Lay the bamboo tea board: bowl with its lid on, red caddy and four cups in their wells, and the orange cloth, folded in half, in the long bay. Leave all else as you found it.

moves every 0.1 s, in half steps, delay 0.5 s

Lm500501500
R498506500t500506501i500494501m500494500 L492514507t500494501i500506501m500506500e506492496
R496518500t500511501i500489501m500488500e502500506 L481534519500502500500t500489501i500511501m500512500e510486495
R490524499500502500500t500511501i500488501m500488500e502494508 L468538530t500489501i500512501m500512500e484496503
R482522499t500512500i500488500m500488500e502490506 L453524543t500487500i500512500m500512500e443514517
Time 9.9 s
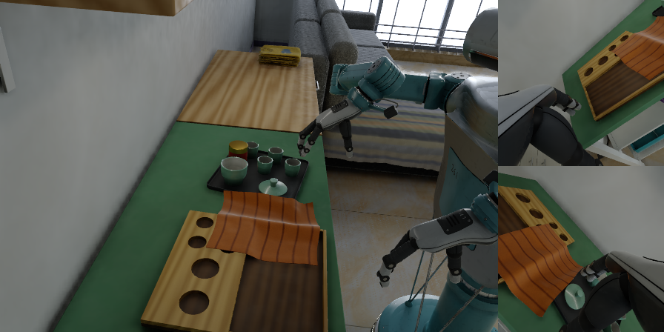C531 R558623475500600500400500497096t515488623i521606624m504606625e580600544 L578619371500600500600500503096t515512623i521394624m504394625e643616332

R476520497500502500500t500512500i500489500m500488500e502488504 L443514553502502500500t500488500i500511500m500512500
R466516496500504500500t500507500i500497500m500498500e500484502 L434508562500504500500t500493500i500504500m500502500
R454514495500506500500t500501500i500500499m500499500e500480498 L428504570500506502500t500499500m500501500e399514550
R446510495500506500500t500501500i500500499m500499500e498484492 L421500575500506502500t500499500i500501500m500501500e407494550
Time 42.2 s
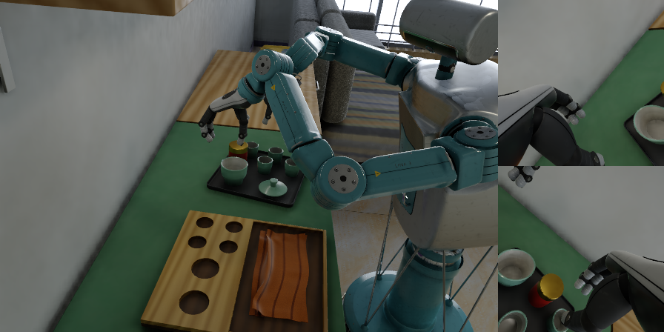C531 R515626528499600500402499518039t515520625i521574625m504574625e570586590 L495617479500600500596500473063t515492625i521414625m504414626e552610422

R536500592500496500500 L502576506
R535502586500498500500 L500556502
R528506570 L500528500
R521510551 L500510498
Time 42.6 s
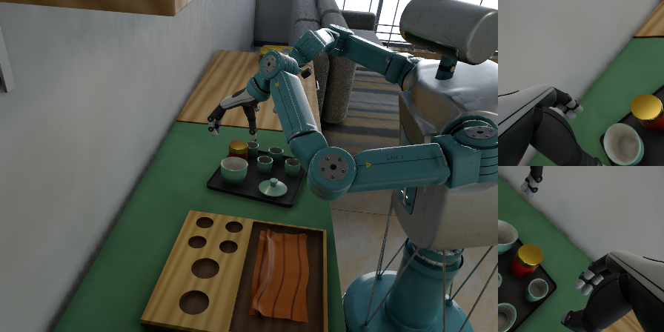C531 R524626548500600500401500513039t515520625i521574625m504574625e584588609 L500625496500600499596500472088t515505625i521402625m504402626e551612432

R510506527
R504502508 L500500500
hold
hold
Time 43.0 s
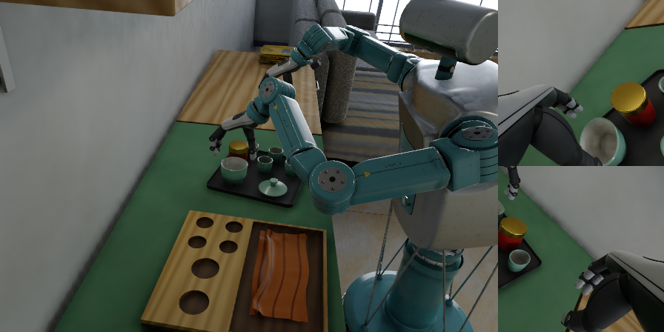C531 R532626568499600500400499509039t515520625i521574625m504574625e602591623 L501641499500600500596500471088t515505625i521402625m504402626e553620430

L498518502
L496538504
L498544502
L500536500
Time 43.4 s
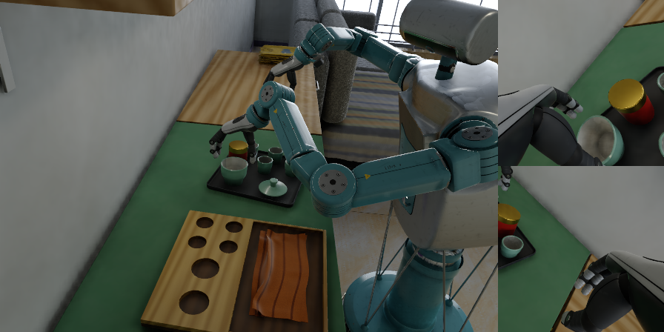C531 R535627575500600500400500509039t515520625i521574625m504574625e609592626 L501642499500600500596500471088t515505625i521402625m504402626e553621430

L500522500
hold
hold
Lt500498500i500503500m500502500
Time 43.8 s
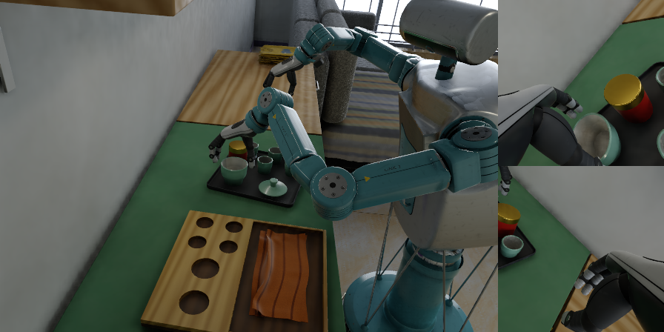C531 R535627575500600500400500509039t515520625i521574625m504574625e609592626 L500648499500600500596500471088t515505625i521402625m504402626e554623430

Lt500496500i500505500m500504500
Lt500496500i500505500m500504500
Lt500496500i500505500m500504500
Lt500496500i500505500m500505500
Li500505500
Lt500497500i500505500m500505500
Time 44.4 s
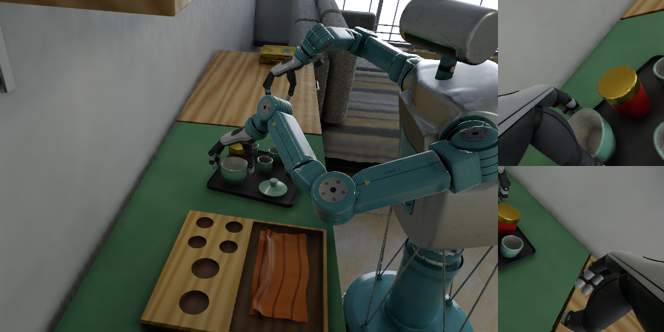C531 R535627575500600500400500509039t515520625i521574625m504574625e608592626 L500651499500600500596500471088t515505625i521402625m504402626e555625430

Lt500497500i500505500m500505500
Lt500501500i500505500m500505500
Li500501500m500505500
Li500499500m500505500
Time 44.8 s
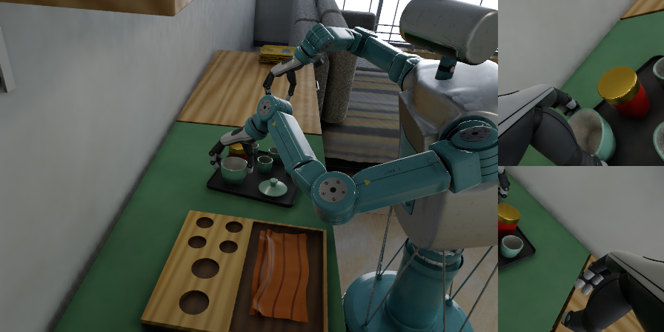C531 R535627575500600500400500509039t515520625i521574625m504574625e608592626 L500651499500600500596500471076t515499625i521409625m504407626e555625430

Li500501500m500500499
Lt500490500i500507500m500502499
Lt500481500i500513499m500505499
Lt501474499i499516499m500508499
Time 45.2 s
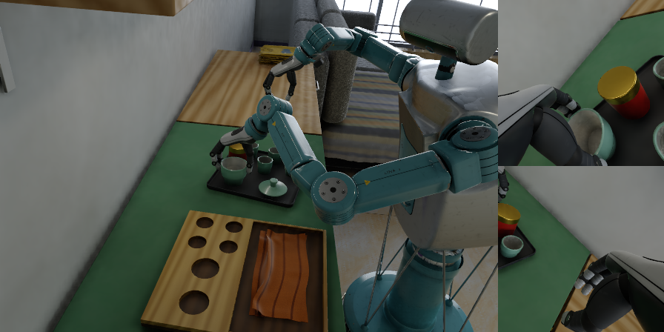C531 R535627575500600500400500509039t515520625i521574625m504574625e608592626 L500651499500600500596500471070t515498625i521413625m504413626e555625430

L500496500t501476499m500509499
L498474494t502475499i499517499m501510499
L497450486i500517498
L494440460
L492446433
